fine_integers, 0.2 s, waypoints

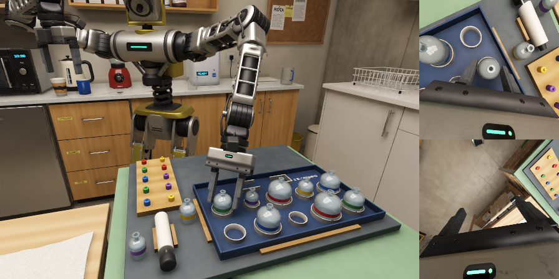R 393 -90 1130, 0 0 -100, 0 100 0, 110. L 514 473 858, 50 -4 -87, -8 -100 0, 52. Base. Camera 956 593 1207, -87 -30 -38, -33 94 0
39344,-9000,112976,28,31411,5,11000,51362,47347,85805,30144,-1171,8070,5178,0,0,0

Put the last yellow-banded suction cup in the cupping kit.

39322,-8991,112992,27,31411,5,11000,51362,47347,86405,30147,-1181,8063,5678,-18,-16,1
